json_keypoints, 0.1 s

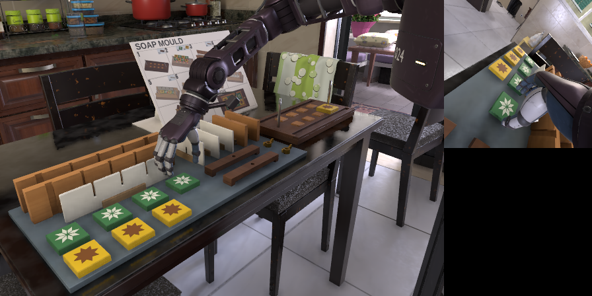R 465 -182 825, -1 0 -100, 65 76 0, 62, tips 13 2 105, 18 77 106, 3 77 106, -11 77 102, -23 78 91. Base. Camera 349 471 1166, 4 -91 -42, -100 -4 -1
{"arm": {"points": [465.7, -181.6, 944.9, 438.4, -212.8, 825.1, 491.6, -150.8, 824.7], "thumb": [12.9, 2.4, 104.6], "index": [17.6, 76.6, 105.5], "middle": [3.4, 77.0, 105.7], "ring": [-10.5, 76.9, 102.2], "little": [-23.1, 78.3, 90.5]}, "base": [0.0, 0.0, 0.000]}

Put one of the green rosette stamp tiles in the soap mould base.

{"arm": {"points": [466.5, -180.4, 936.7, 439.6, -211.7, 816.8, 493.1, -149.4, 816.7], "thumb": [13.0, 3.0, 104.6], "index": [17.6, 76.5, 105.5], "middle": [3.4, 77.5, 105.8], "ring": [-10.5, 77.1, 102.2], "little": [-23.0, 78.4, 90.6]}, "base": [0.0, 0.1, 0.000]}
